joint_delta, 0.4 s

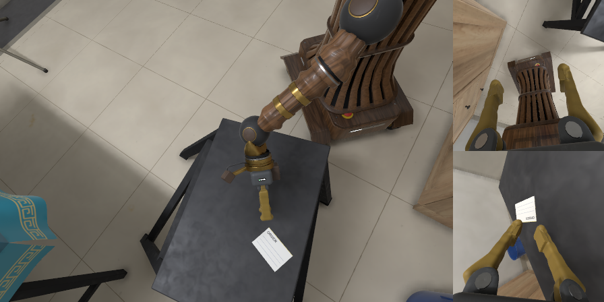R joints 78 5 -53 69 -24 56 -25, 581 -533 57, 79 -7 -62, -61 5 -79, 24. L joints 108 5 76 88 108 79 -100, 429 -47 285, 0 0 -100, 0 -100 0, 100. Torso joints 166. Camera 670 -558 698, -39 -6 -92, 18 97 -14

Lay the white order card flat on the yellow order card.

R618445450712388596529500
